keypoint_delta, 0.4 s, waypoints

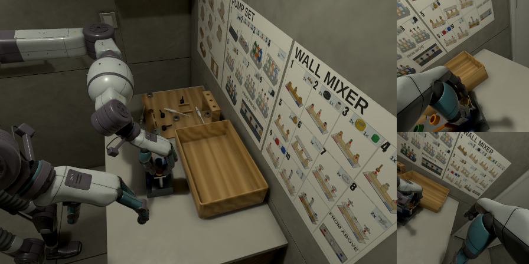R -184 501 265, 1 100 0, 99 -1 12, 119, tips 21 -14 152, 30 130 154, 6 130 154. L -120 683 530, -2 100 -3, -98 -2 -19, 23, tips 22 -38 153, 34 -81 154, 9 -80 154. Camera 1711, 2 69 72, 100 -2 0

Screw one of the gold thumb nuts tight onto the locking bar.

R500500499501501501501501501t500500500i500500500m500500500 L500500496511501492491501518t499501501i500500500m500504501
